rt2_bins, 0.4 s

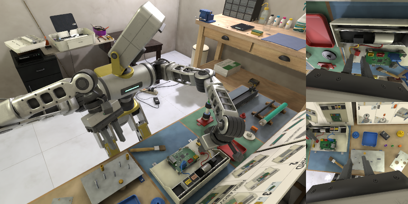R 371 -221 1039, 46 12 -88, 24 -97 0, 30. L 499 81 903, -37 9 -93, -23 -97 0, 22. Base. Camera 741 -373 1503, -61 49 -62, 61 79 1

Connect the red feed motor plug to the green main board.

0 128 128 128 128 128 128 186 127 130 121 117 131 133 204 128 128 128
